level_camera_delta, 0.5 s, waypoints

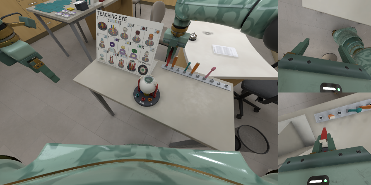R 177 342 456, 0 100 1, 89 0 -45, 17. L -348 259 238, 0 100 -1, 89 -1 -45, 96. Base. Camera 479, 0 86 52, 100 0 0

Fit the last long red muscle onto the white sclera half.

R453469317499499500483 L500500500 B500500500
